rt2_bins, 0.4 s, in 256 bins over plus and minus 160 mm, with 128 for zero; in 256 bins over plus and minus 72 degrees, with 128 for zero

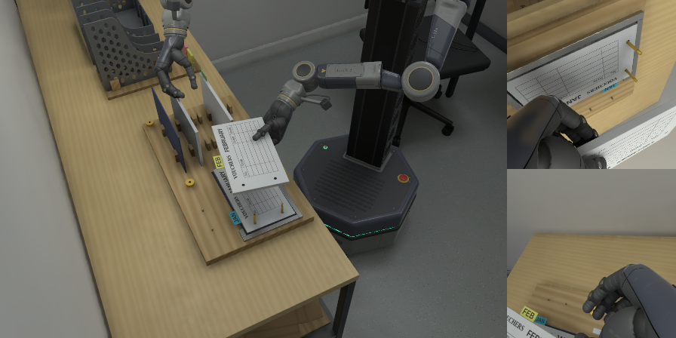R 629 -293 1048, 17 75 -64, 82 -47 -32, 24, tips 15 28 124, 21 66 125, 4 66 125, -13 66 121, -27 69 109. L 603 -103 933, 96 -18 23, -23 0 97, 4, tips 16 -36 125, 21 -56 126, 4 -55 125, -12 -55 120, -27 -51 109. Base. Camera 1349 390 1843, -54 -37 -75, -53 85 -3

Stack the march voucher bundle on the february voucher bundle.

0 112 103 113 101 118 128 192 128 128 128 128 128 128 128 128 128 128 128 128 128 128 128 132 129 103 129 144 140 255 128 128 128 128 128 128 128 128 128 128 128 128 128 128 128 128 128 128
